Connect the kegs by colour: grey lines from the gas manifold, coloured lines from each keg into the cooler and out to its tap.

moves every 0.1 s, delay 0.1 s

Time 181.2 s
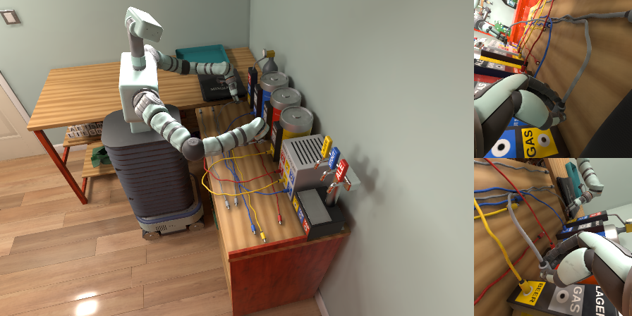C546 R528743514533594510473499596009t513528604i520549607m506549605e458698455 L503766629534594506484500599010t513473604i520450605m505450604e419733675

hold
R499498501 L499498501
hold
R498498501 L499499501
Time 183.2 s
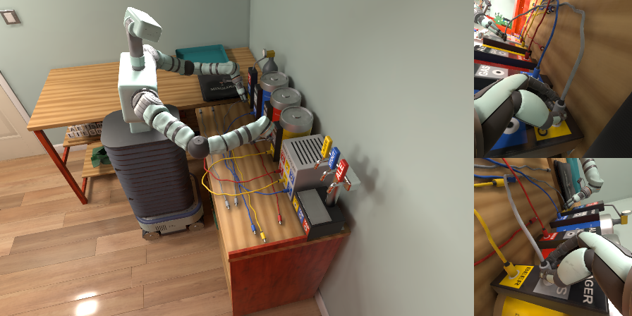C546 R539742517542590510477500597009t513528604i517550607m506549605e463701461 L515766632538592508480499598010t515472604i521449606m505450604e427732670

Rt501523490i499482493m499491496 Li497513495
hold
R501499500t500513496i500489496m499495498 L500499502t499488496i499507498m500506498
R500499500t500501500i501498500m500499500 L499499501t500499500i500501500m500501500
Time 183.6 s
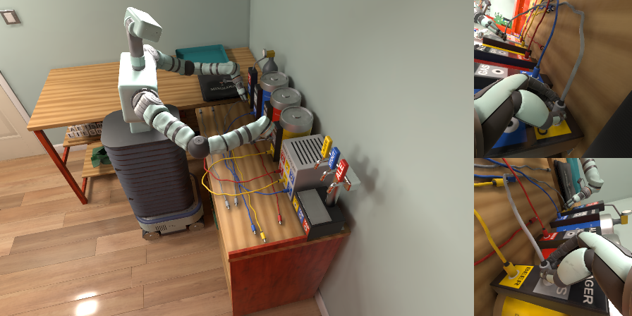C546 R539742517542590510477500597009t513528604i516550607m505549605e463701461 L515766632538592508480499598010t514472604i520449606m505450604e427732670

R498499499t500499500i501500500m501501500 L498500501500501500500t500501500i500499500m500499500
R497500499499498500500t500499500i500501500m501502500 L496500500500502501500t500501500i500499500m500499500
R494500498498495501500t500498500i500501500m500502500 L492500500501505501500t500501500i500498500m500498500
R490501497496490502500t500498500i499502499m500503500 L488501499503509502500
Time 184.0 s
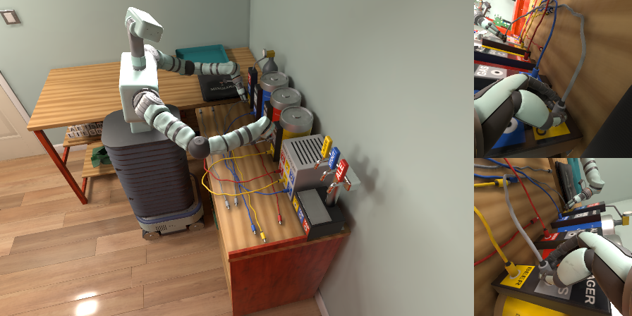C546 R539743516541591510474501596014t513525605i517552607m506551605e463701460 L514767632538592507484499599014t514474604i520447606m506447604e426732671

R488502496495488503500t500496500i499504499m500504500 L486501498504512502500i500499499
R490502496495488503500t500498499m500504499 L488500498504512502500
R493501498496491502500m500502500 L492500499502509502500
R496500500498496501500t500501500i501502499 L497499500501504501500i500498500
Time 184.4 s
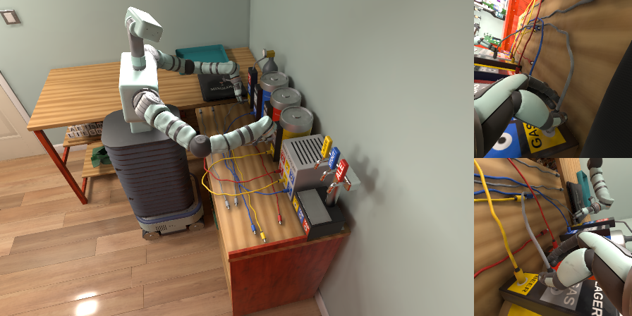C546 R535744515535593510458506590020t513523604i516556606m506555604e465701462 L509768631536593506500493600015t514474604i520446605m506446604e427730671

Ri502500500m500499501 Lt499501500
Ri501500500 Li500499500m500500501
Ri502499500 Lm500499501
Rt499504500i502494499m500495500 Lt499496500i500506500m500503501
